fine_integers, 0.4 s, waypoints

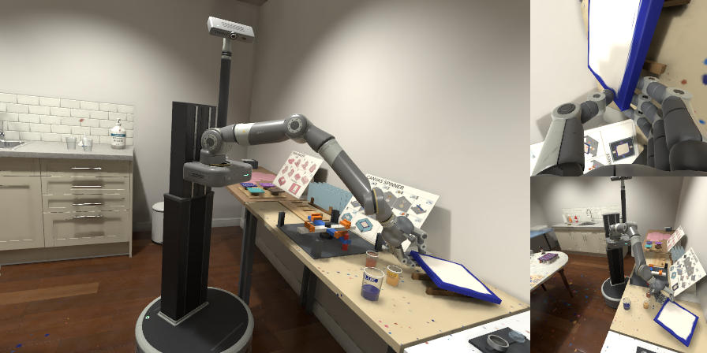R 919 151 76, 56 49 -67, -52 -42 -75, 18, tips 0 -20 174, 30 24 177, 0 21 178, -30 19 177. Base. Camera 961 -1026 516, -51 83 -20, 84 54 10
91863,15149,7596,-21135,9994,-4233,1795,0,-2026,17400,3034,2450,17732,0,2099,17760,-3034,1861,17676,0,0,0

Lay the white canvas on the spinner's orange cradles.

92380,15353,9748,-19487,8579,-3908,49,0,-1636,17334,3034,2103,17641,0,1659,17654,-3034,1591,17710,6,3,-4
